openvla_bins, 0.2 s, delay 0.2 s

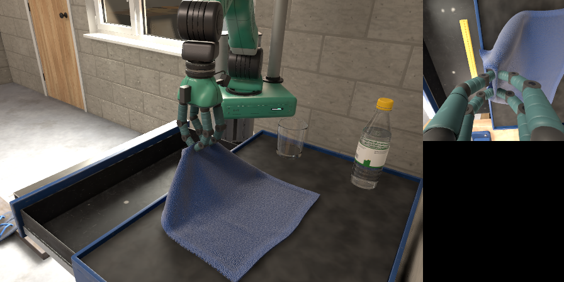R -26 0 724, -3 89 45, 76 31 -57, 1, tips 18 -3 147, 18 15 146, -18 11 147, -18 -6 147. Camera 572, 2 -89 -45

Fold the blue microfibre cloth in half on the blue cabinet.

147 135 113 128 132 130 0 128 128 128 128 128 128 128 128 128 128 128 128
